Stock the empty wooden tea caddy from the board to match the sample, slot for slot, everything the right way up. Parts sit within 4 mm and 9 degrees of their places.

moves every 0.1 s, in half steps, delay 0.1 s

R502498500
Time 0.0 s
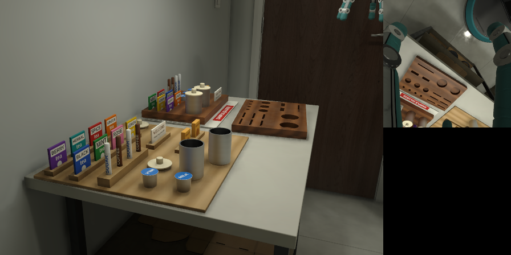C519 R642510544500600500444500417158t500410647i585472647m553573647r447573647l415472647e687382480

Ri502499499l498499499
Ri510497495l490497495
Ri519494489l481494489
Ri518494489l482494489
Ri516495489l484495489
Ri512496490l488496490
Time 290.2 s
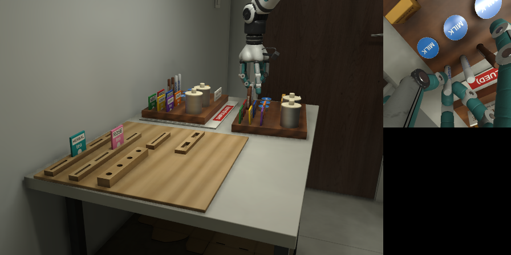C519 R562573577503600501404503527012t500487647i589471645m508512646r492512647l411471645e601452502

Ri513496492m504505500r496504500l487496492
Ri517495490m502502500r498502500l483495490
Rt500499500i515495490l486495490
Ri511496492l489496492
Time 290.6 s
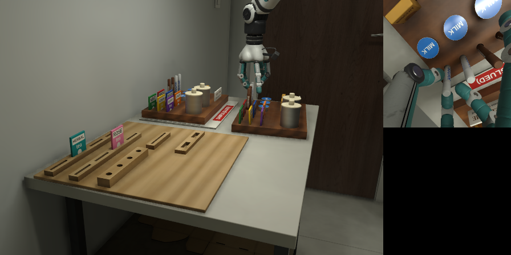C519 R562573577503600501404503527024t500480647i604466637m512517646r488516647l396466636e601452502

Ri506498495
R502496498i503499497l496499497
hold
hold
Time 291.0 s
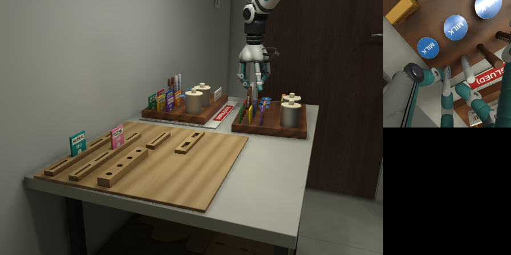C519 R562573577503600501404503527024t500480647i611464631m512516646r488516647l388463630e601452502

R500484498i502500498l499500499
R500458498
R502450498i503499497l498499498
R502472498
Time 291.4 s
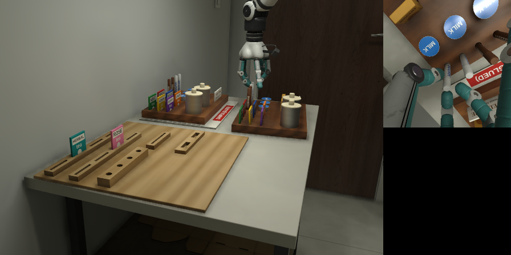C519 R562567577503600501404503527024t500480647i610464632m512516646r488516647l389464631e602448500

hold
hold
hold
R502478498t500497500m502502500r498502500
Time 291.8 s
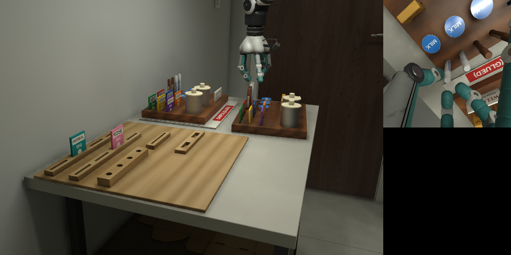C519 R562566577503600501404503527024t500480647i611464631m512516646r488516647l387463629e602448500

R504456496t500493500m504505500r496505500
R505434490t500490500m506508500r494508500
R511422481t500489499m507510500r493510500
R518416467t500489499m507510500r493510500
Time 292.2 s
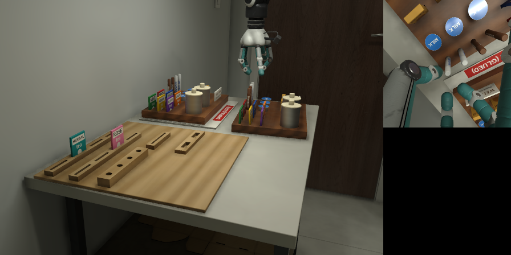C519 R563555575503600501404503527038t500472647i611464631m516521646r484521646l387463629e605441496

R525416454t500489500m507510500r493510500
R533426437t500488500m507510500r493510500
R540440423t500488500m507510500r493510500
R546456414t500488500m507510500r493510500
